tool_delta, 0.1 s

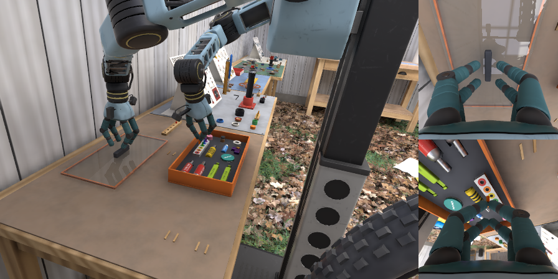R 8 340 775, 24 94 24, -69 -1 73, 0, tips 19 -8 131, 19 8 131, -19 8 131, -19 -5 131. L -251 369 733, 0 100 0, 96 0 -29, 26, tips 18 21 131, 19 -21 131, -19 -21 131, -19 21 131. Base. Camera 422, 3 42 91, 100 -8 0

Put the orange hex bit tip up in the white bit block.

R501500503500501500500t500502499i500496498m500498499r500503499 L500500500t500500500i500500500m500499500r500500500 B500500500
